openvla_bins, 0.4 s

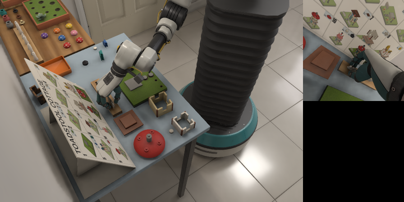R -153 7 1055, 3 59 80, -85 44 -30, 18, tips 15 31 124, 23 63 125, 6 63 125, -10 40 66, -21 39 59. Base. Camera 1684, -2 -60 -80

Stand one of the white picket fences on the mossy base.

128 128 128 128 128 128 37 128 131 128 128 126 128 128 126 128 128 128 128 128 128 128 128 128 128
